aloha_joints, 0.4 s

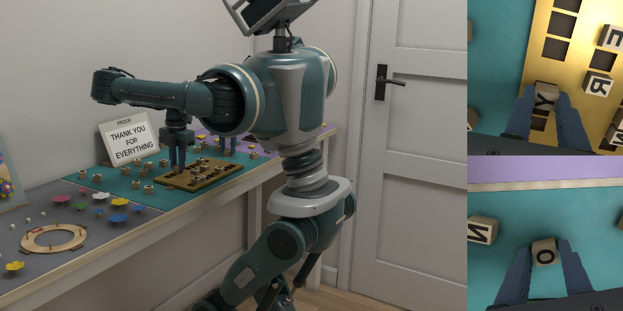R joints 104 53 -125 125 -96 66 -31, 356 -219 25, -1 0 -100, -98 -19 1, 30. L joints 95 22 -109 112 -92 72 -1, 366 43 37, 0 -1 -100, -100 0 0, 23. Torso joints 347. Base. Camera -713 1284 609, 54 -78 -31, -82 -57 0
[1.655, 0.388, -1.907, 1.954, -1.609, 1.253, -0.009, 0.21, 1.824, 0.932, -2.184, 2.174, -1.675, 1.154, -0.544, 0.27, 0.347, 0.000, 0.000, 0.000]

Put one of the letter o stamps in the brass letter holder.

[1.638, 0.383, -1.919, 1.945, -1.630, 1.242, -0.007, 0.12, 1.819, 0.931, -2.185, 2.171, -1.679, 1.151, -0.543, 0.15, 0.347, 0.000, 0.000, 0.000]
